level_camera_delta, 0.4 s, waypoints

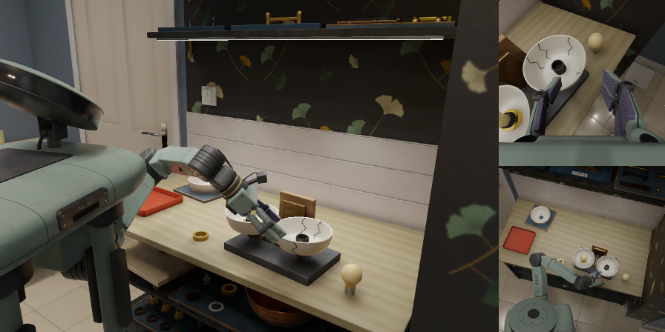R 73 437 926, 71 70 9, -1 14 -99, 70. Base. Camera 1455, 0 29 96, 100 -1 0

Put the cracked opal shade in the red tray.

R554504498510509492500 B500499500
